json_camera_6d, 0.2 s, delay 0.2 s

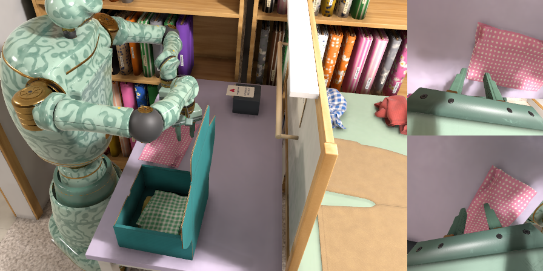R -67 0 1319, -2 74 67, -91 26 -32, 40. L -126 -102 1445, 3 78 63, -29 61 -74, 40. Base. Camera 944, 0 -75 -66
{"right": {"position": [-0.067, 0.000, 1.319], "rotation": [0.408, 0.616, -0.674, -0.913, 0.258, -0.317], "gripper": 0.040}, "left": {"position": [-0.126, -0.102, 1.445], "rotation": [0.957, 0.157, -0.245, -0.289, 0.606, -0.741], "gripper": 0.040}, "base": [0.000, 0.000, 0.000]}

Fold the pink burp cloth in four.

{"right": {"position": [-0.061, -0.020, 1.342], "rotation": [0.633, 0.522, -0.571, -0.774, 0.411, -0.482], "gripper": 0.040}, "left": {"position": [-0.135, -0.102, 1.447], "rotation": [0.959, 0.146, -0.243, -0.281, 0.604, -0.746], "gripper": 0.040}, "base": [0.000, 0.000, 0.000]}
